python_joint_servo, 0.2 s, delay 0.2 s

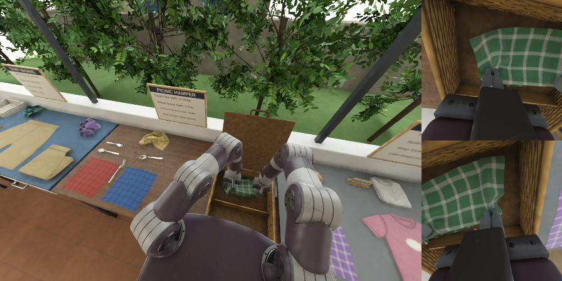R joints -2 53 35 80 3 11 1, 436 -172 83, 0 1 -100, -1 -100 -1, 7. L joints -27 69 7 89 0 15 27, 431 -1 86, 0 0 -100, -1 -100 0, 5. Torso joints 879. Base. Head 15 48. Camera 20 19 953, 64 17 -75, 26 -97 0
right.servo_j([-0.040, 0.929, 0.619, 1.398, 0.045, 0.192, 0.009])
right.gripper.move(0.007)
left.servo_j([-0.475, 1.206, 0.126, 1.545, -0.005, 0.263, 0.472])
left.gripper.move(0.005)
torso.move(0.879)
base.move(0.000, 0.000, 0.000)
head.move(0.262, 0.839)

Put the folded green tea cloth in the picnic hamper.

right.servo_j([-0.047, 0.960, 0.680, 1.426, 0.006, 0.071, 0.044])
left.servo_j([-0.513, 1.233, 0.178, 1.578, -0.005, 0.151, 0.509])
left.gripper.move(0.007)
